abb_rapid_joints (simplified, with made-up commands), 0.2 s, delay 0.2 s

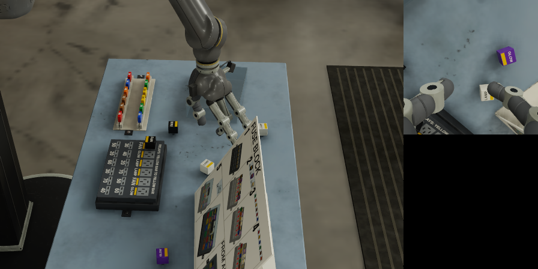R joints 17 63 -13 80 6 41 1, 647 -287 966, 4 -5 -100, 68 -73 7, 45, tips 0 -35 175, 30 125 157, 0 33 178, -30 124 157. Torso joints 995. Camera 574 -1607 2027, 3 77 -64, 100 -4 0
MoveAbsJ [17.0,63.0,-12.8,79.5,5.9,41.3,0.7], v10, fine, tool0;
g_MoveTo 45.0;
Set_thumb [0.0,-35.2,175.5];
Set_index [30.3,124.6,156.8];
Set_middle [0.0,33.1,177.9];
Set_ring [-30.3,124.2,157.2];
Set_torso [995.0];

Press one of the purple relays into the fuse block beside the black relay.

MoveAbsJ [21.1,69.2,-8.9,65.4,-0.6,47.3,-13.7], v300, fine, tool0;
g_MoveTo 44.9;
Set_thumb [0.0,-35.3,175.4];
Set_index [30.3,124.3,157.2];
Set_middle [0.0,32.7,177.7];
Set_ring [-30.3,124.3,157.2];
